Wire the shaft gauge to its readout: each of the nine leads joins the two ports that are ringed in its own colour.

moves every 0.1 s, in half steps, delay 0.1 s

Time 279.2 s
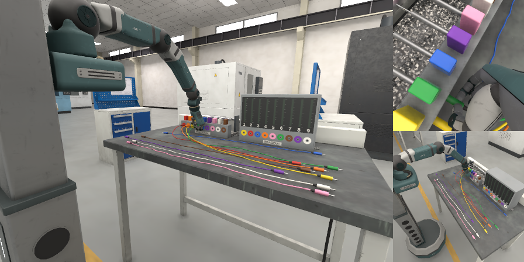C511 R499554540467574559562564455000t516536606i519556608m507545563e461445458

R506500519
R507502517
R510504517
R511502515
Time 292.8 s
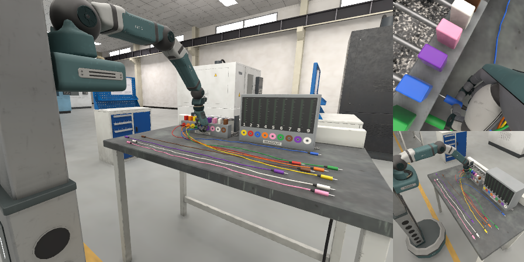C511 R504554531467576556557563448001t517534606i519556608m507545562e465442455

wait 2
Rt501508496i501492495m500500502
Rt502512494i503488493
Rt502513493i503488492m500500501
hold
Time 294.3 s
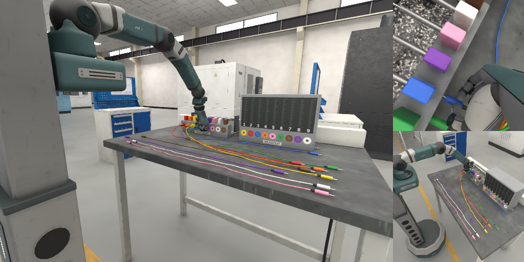C511 R505554532467576556557563448000t517535606i519555608m507545563e465444456

hold
R504500505
hold
hold
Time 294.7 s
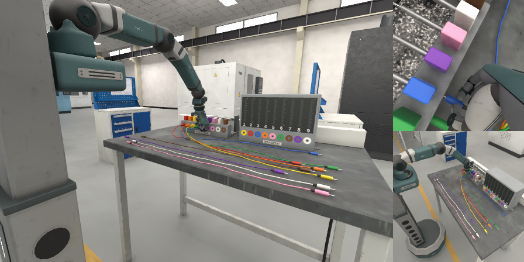C511 R505554533467576556557563448000t517535606i519555608m507545563e465444456

R507500507
R508500510
R510498514
R511498515
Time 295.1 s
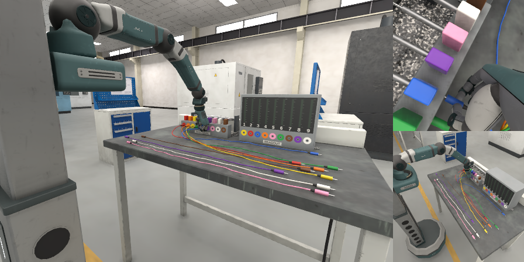C511 R505554533467576556557563448000t517536606i519555608m507545563e465445456

R512498518
R510498517
R510494514
R509492516
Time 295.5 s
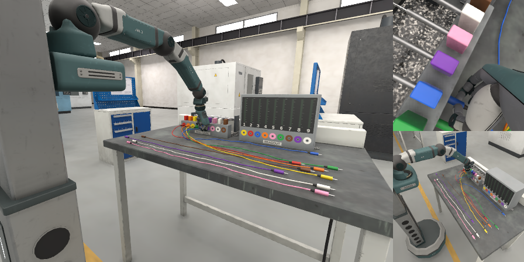C511 R506554534467576555557563447000t515536606i519555608m507545563e465448456

R507494517
R505498518
R507500515
R510502514
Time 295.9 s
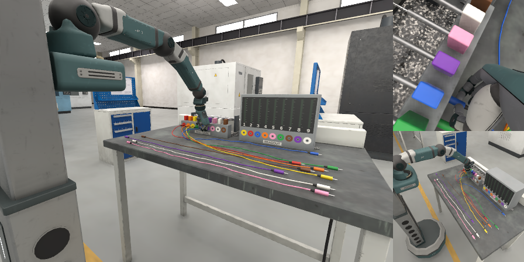C511 R506554535467576556557563447000t514537605i519556608m507545563e465448456

R511500512
R512498511t505519489i504481487
R507498505t502507497i501493497
R502500501t501499500i500501500
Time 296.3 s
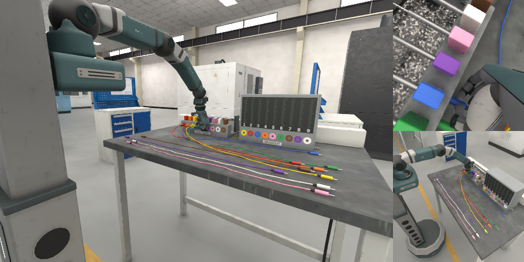C511 R507554535467576556557563447000t513536605i519555608m507545563e466448456

R498500499t501497500i500503500
R497502498t501495500i500504499
R498502496t502490500i499510499m500499505
Rt503490501m500498507
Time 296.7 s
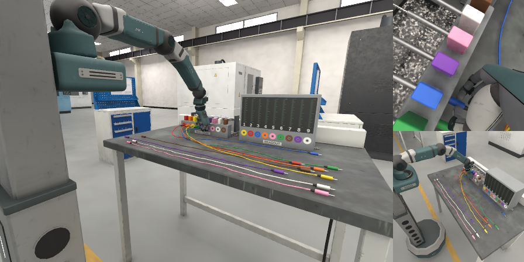C511 R507554534467576556557563448005t514532606i518559608m507545563e466446456

Rt502497501i499505500m500498508
Rt502502500m499500506
Rt501503500i500499500m499501504
Rm500501503
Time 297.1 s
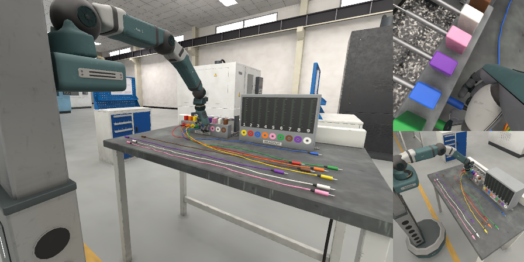C511 R506554534467576556557563448012t517527606i517566608m506543572e466446456

R500498497
R502486487500502500500m500500501
R504472473500504500500
R495460458
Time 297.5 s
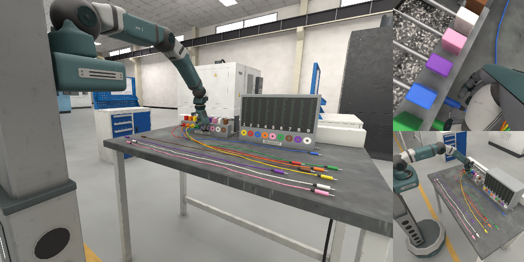C511 R507552532468576556557563447012t517528606i518566608m506543574e466444455

R481458450
R457466450502492497500
R436476455505482493500
R430486468507474490500
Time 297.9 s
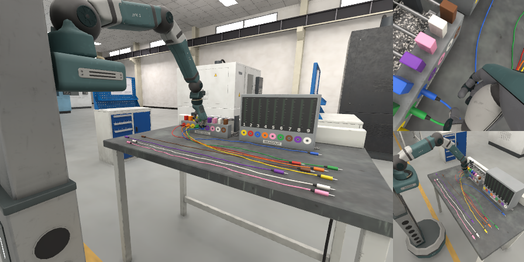C511 R500544521467576557560563450012t517528606i518566608m506543574e465426452

R429498482508470489500
R429504490509468487500
R430506492509468487500
R430506495509468487500
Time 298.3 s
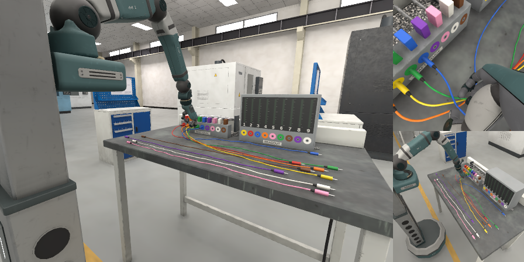C511 R485543517461575554575560470012t517528606i518566608m506543574e458415451

R430506495509468487500
R430506495509466487500
R430506495509468487500
R432506496510468485500
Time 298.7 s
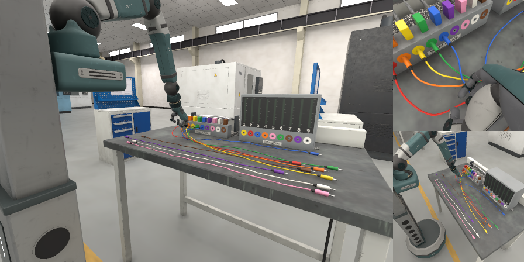C511 R470545515456576549585553495012t517528606i518566608m506543574e452412452

R432506496510468485500
R430506495510468485500
R432504496510468485500
R432504496510468485500
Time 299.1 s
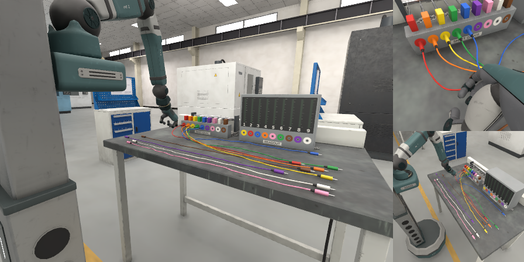C511 R455546514453577543588542520012t517528606i518566608m506543574e445412455

R432506496510470485500
R430506495510470485500
R430506495510468485500
R430506495510468485500
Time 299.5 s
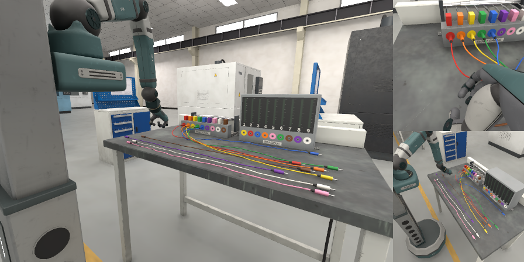C511 R440547512453579538585529544012t517528606i518566608m506543574e438413458

R432508496510470485500
R430510495512470486500
R427512496512470486500
R426516495511470488500
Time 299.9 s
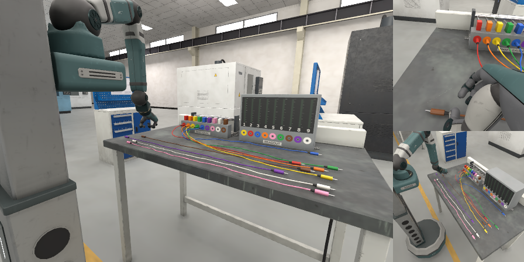C511 R426549511454582534574515565012t517528606i518566608m506543574e430416461

R424518493511472488500
R427520496510474490500
R433522495507478493500
R447518495506482495500
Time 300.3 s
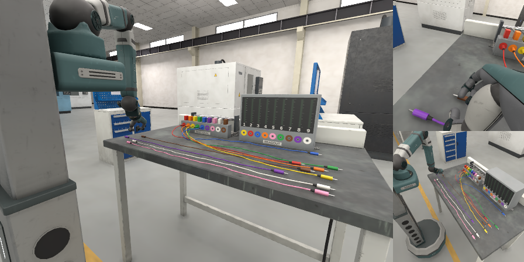C511 R410553510454584531560503580012t517528606i518566608m506543574e421422464

R463512496505488496500
R481504499
R493500500500498500500
hold
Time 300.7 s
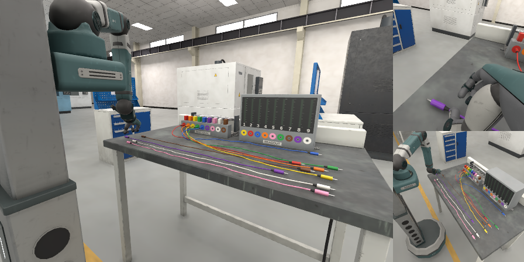C511 R404556509454584529554500584012t517528606i518566608m506543574e415425465

hold
R488512511500498500500
R475526522500494500500
R473534525500494500500
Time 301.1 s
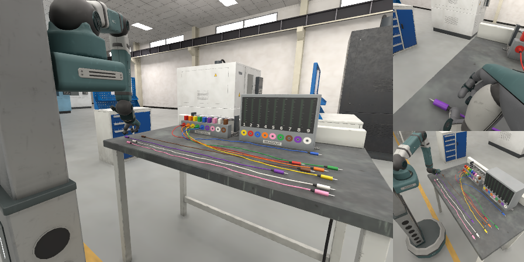C511 R402558511454584529552500585012t517528606i518566608m506543574e415426465

R477534518
R488530511502498501500
R497522505t500505500i500495500
R500512500500500500500
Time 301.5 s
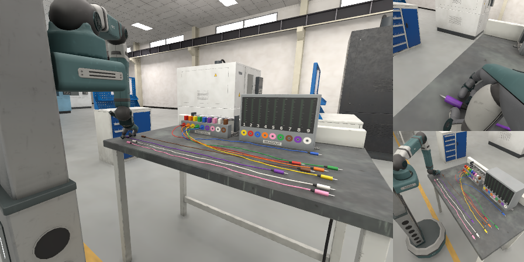C511 R398565514453584528550500587011t517528606i518566608m506543574e412434467

R501506498i501495500
Ri501495500
Ri500495500
Rt499502500i500495500
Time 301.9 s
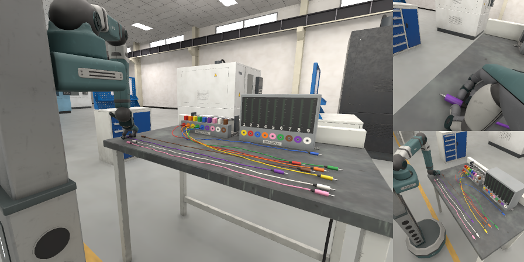C511 R398565514453584528550500587004t519533606i519559607m506543574e412435467

Rt499503500i500496500
Rt499500500i500499500
Rt500504498i501496498m500500498
Rt500507496i501493496m500500497
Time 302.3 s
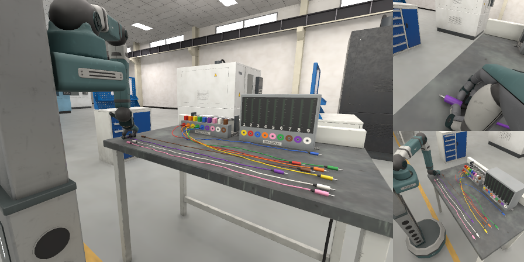C511 R398565514453584528550500586002t518533606i519557607m506543574e412435467

Rt500509496i501492496m500500497
Rt500509496i501491496m500500497
R501502498i502491496m500500497
R501492498m500500497
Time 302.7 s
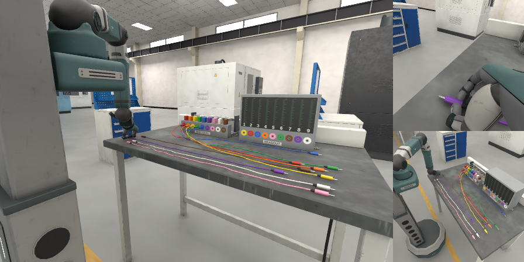C511 R398565514453584528550500587000t518535605i519556607m506543570e412435467

R500480497t501509496m500500497
R498474499t501508497i501492496m500500497
R500476500t501504498i500495497m500500497
Ri500496498m500500497
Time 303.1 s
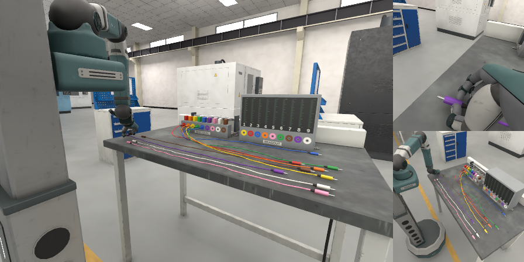C511 R398561514453584528550500586000t518535606i520556608m506543566e412432466

R500496500
Ri500496498m500501498
hold
R500496500
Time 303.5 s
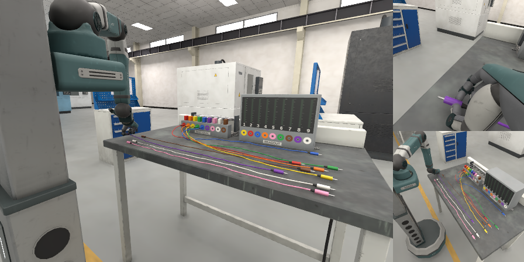C511 R398560514453584528550500586000t518535606i519556608m506544563e412430466

R502478504
R508460510500502500500
R526450533500506500500
R543448557500510500500
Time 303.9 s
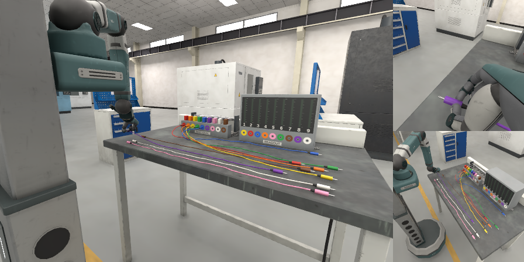C511 R399554516453584528551500586001t518535606i519556608m506544563e412426465

R553452571500510500500
R557458576500512500500
R559460580500512500500
R563462578500512500500
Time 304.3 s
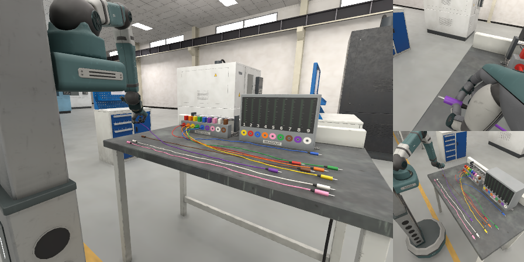C511 R410544532455584532558500581001t518535606i519556608m506544563e419419463

R570462571499514502500i501496497m500501500
R576466558497518505500
R582476530495524511500t501503499
R582488498494528515500
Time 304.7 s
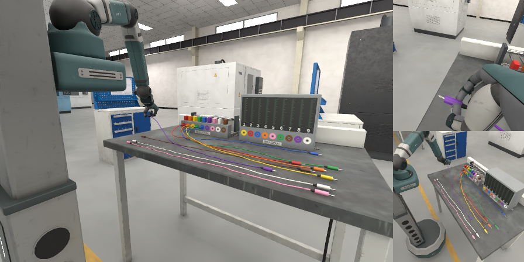C511 R425537547457583536568504573001t518535606i519556607m506545563e426417462

R578496476495530518500
R570502463495532518500
R565504460495532518500
R562506456495532518500
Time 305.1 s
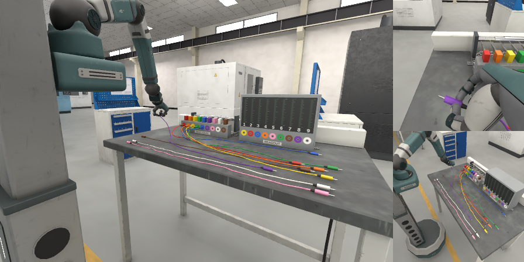C511 R441536542455578542582517555002t519534606i519556607m506545563e434415460

R562506456495530518500
R563506459495530518500
R560506459496532517500
R561506457496532517500
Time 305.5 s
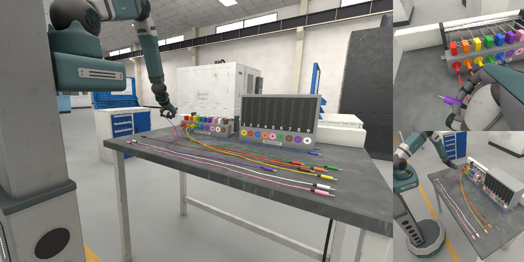C511 R454537533455574550589531534002t519534606i519556607m506545563e441412457

R561506457494532515500
R560506459496532517500
R560504459496532517500
R559504458497532515500
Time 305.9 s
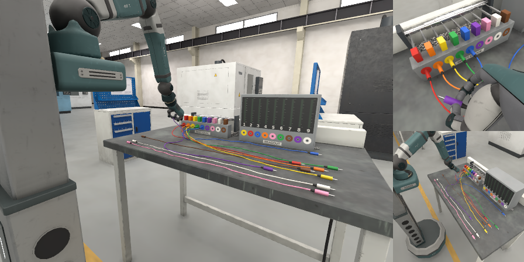C511 R467538524459570559589543510002t519534606i519556607m506545563e447411454

R559504458497532515500
R557506460497532515500
R559506461497534515500
R559506461497534515500
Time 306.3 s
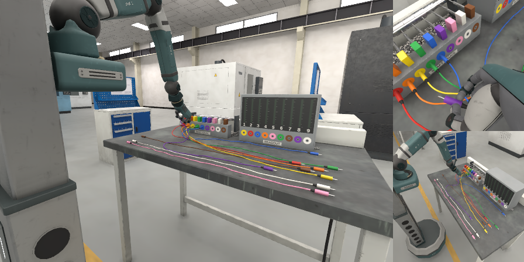C511 R480539516467567566583554487002t519534606i519556607m506545563e454410450

R560508463497532515500
R561512469498532513500
R563520483498532513500
R563530500498532513500
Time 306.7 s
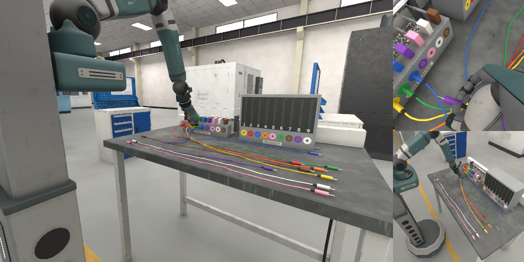C511 R493541510477565572571562466002t519534606i519556607m506545563e460411447

R559542524499524512500t501504498
R554548545499518509500t501505498i501495497
R545540551498512506500t501506497i501494496
R537526545499506504500t500507497i501493496
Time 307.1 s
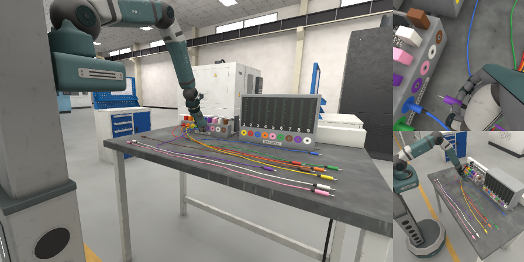C511 R505551517484565575558567454001t519534606i519556607m506545563e466422449

R528514534t501508497i502492496
R520506524t501509496i502491495
R512502514t501507497i501492496
Rt501504498i500495497m500500499
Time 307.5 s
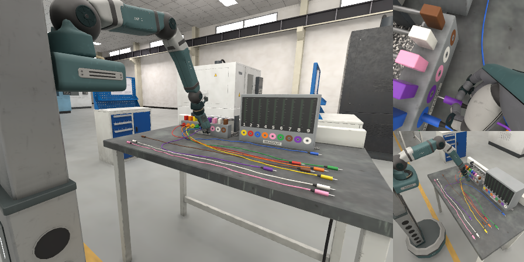C511 R511554524485565575557568453001t519535606i520556608m506545563e468432452

Rt500503499i500496498
hold
hold
R503500502502496497500
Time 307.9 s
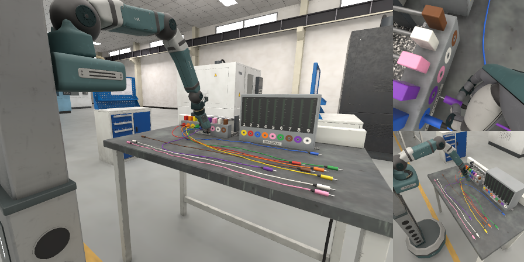C511 R511554524485565575557567453001t518534606i519556608m506545562e468432452

R505500503502492494500
R504500505
R504500505
R504500505
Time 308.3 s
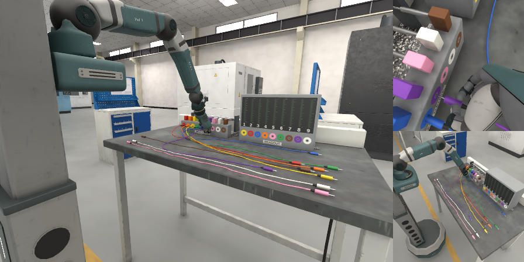C511 R512554525484564575560566456001t518534606i519556608m506545562e468433452

R502500504
R502500504
R505500503
R503500502
